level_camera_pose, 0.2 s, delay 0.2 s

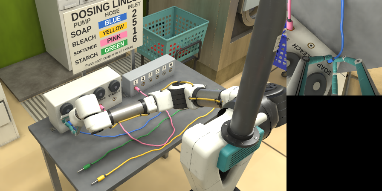R -315 972 979, -40 80 45, -62 13 -77, 7, tips 0 -15 198, 1 6 196, -7 7 199. Base. Camera 1024, 0 63 78, 100 0 0
R421743495460580545438513423007t500500500i500500500m500500500 B500500500

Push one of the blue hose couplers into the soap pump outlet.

R422743494460580545438513423024t500493501i518505503m488504500
